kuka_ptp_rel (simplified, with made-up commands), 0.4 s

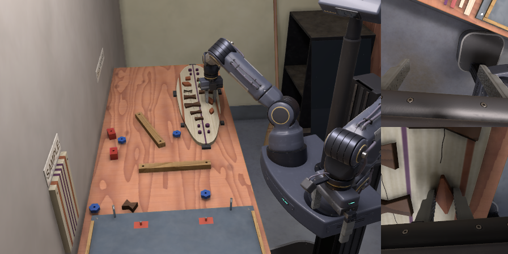R joints 41 42 -61 77 41 62 -7, 175 -695 29, 1 0 -100, -100 9 -1, 28. L joints 23 -8 -1 90 -18 90 -26, 298 433 308, 0 0 -100, 0 -100 0, 110. Torso joints 532. Base. Camera 852 1043 1080, -26 -80 -54, -95 32 -2

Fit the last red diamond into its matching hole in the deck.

R: PTP_REL {A1 0.05, A2 -0.45, A3 0.16, A4 0.30, A5 0.12, A6 -0.14, A7 -0.31}
R: GRIP(42.5)
L: PTP_REL {A1 0.06, A2 0.01, A3 -0.09, A4 0.10, A5 0.03, A6 -0.15, A7 -0.11}
